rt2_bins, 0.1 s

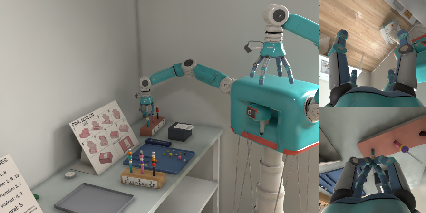R 291 -756 954, -1 0 -100, -85 52 1, 14, tips 0 -13 123, 13 0 122, 0 14 122, -14 0 122. L 401 290 1399, 1 0 -100, 25 -97 1, 126, tips 0 73 123, 73 0 123, 0 -73 123, -73 0 123. Base. Camera 1399 1105 1713, -52 -80 -31, -83 55 -4

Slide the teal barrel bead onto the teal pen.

0 128 128 128 128 128 128 254 128 124 130 133 128 131 128 133 131 123 128 131 128 128 128 128 128 128 0 128 128 128 128 128 128 128 128 128 128 128 128 128 128 128
